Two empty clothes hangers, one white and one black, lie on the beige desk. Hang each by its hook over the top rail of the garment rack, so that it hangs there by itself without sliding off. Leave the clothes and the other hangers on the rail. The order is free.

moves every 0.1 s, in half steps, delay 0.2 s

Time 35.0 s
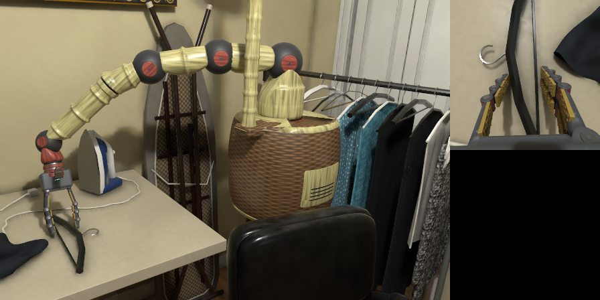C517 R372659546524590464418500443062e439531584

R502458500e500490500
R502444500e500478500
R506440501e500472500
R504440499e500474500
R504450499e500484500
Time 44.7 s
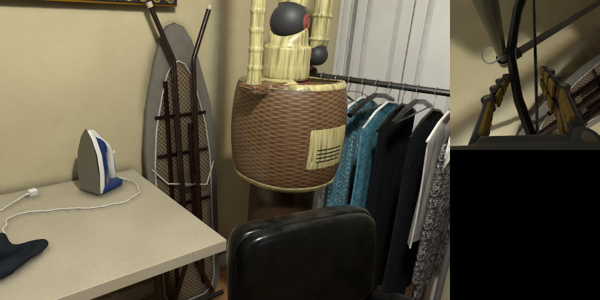C517 R557553718455538581477582448061e587421660

R503518495
R502516492
R498510491
hold
R498498493
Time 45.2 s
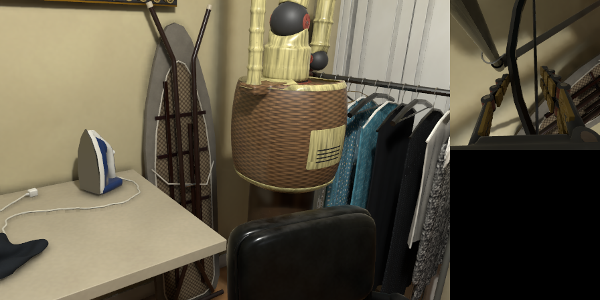C517 R558557717456538581477582448061e590426662

hold
hold
hold
R500496498500500500533
hold
hold
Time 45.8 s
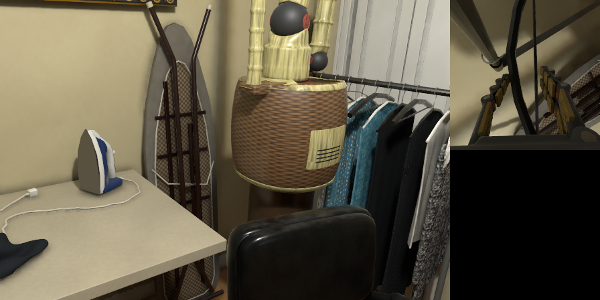C517 R558557717456539581477582448061e590426662

hold
hold
hold
hold
hold
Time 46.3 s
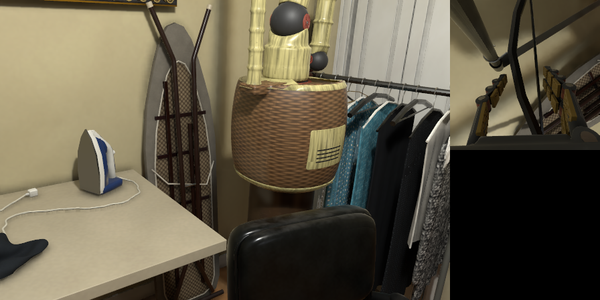C517 R558557717456539581477582448081e590426662

hold
hold
R501496494
R505494489
R513490481
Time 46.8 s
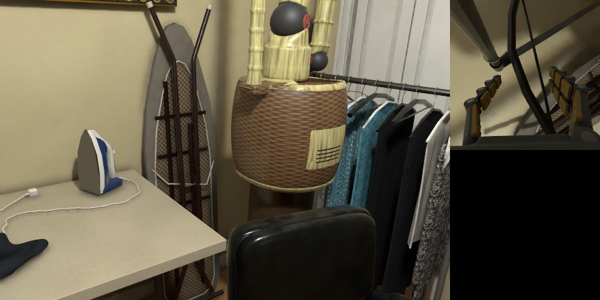C517 R558557717456539581477582448094e590426662

R521482472
R527470466
R530458462
R531446460
R528436462
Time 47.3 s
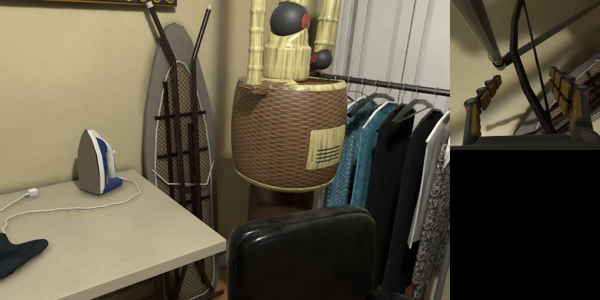C517 R563553711456539581477582448094e594421654

R523434465
R520440468
R517452475
R512466484
R506480491
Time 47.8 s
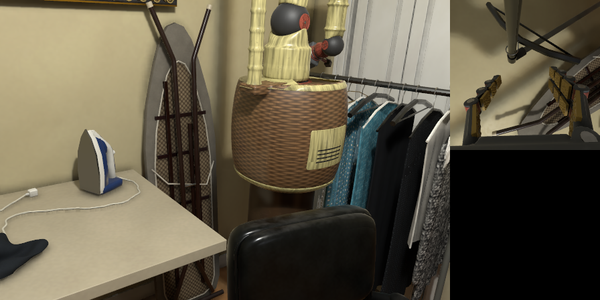C517 R569539703456539581477582448094e591407638

R503490495
hold
hold
hold
hold
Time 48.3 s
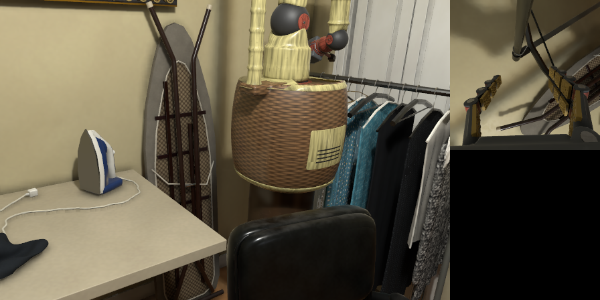C517 R571536702456539581477582448094e590405636

hold
hold
hold
hold
hold
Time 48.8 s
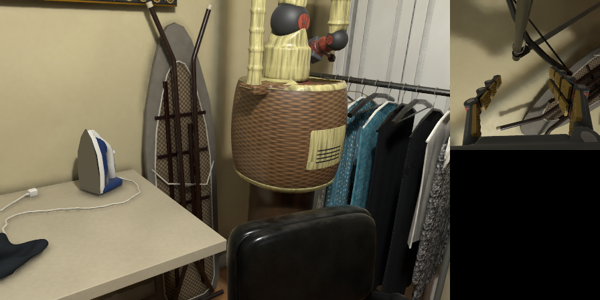C517 R570536701456539581477582448094e590405636

hold
hold
hold
hold
hold
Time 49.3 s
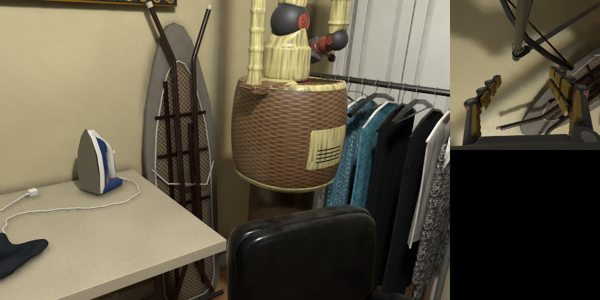C517 R570536701456539581477582448094e590405636

hold
hold
hold
hold
hold
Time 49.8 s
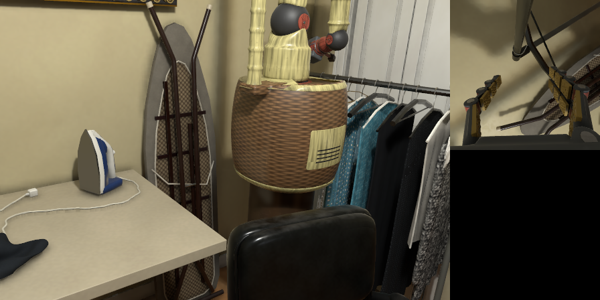C517 R570536701456539581477582448094e590405636

hold
hold
hold
hold
hold
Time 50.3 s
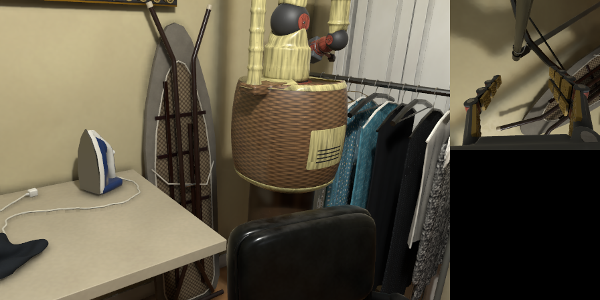C517 R570536701456539581477582448094e590405636

hold
hold
hold
hold
hold
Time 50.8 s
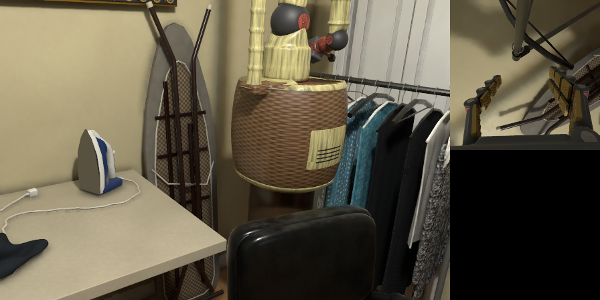C517 R570536701456539581477582448094e590405636

hold
hold
hold
hold
hold
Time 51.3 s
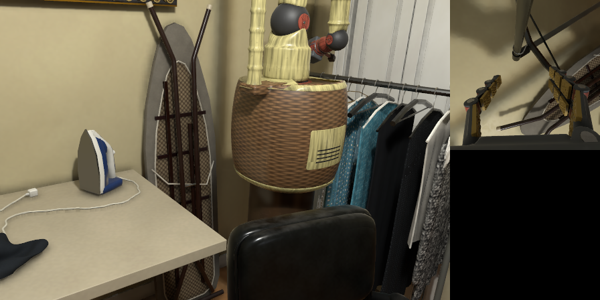C517 R570536701456539581477582448094e590405636

hold
hold
hold
hold
hold
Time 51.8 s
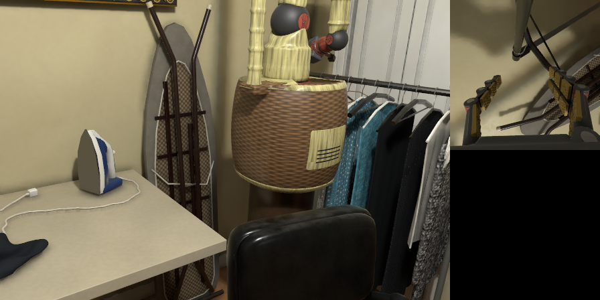C517 R570536701456539581477582448094e590405636

hold
hold
hold
hold
hold
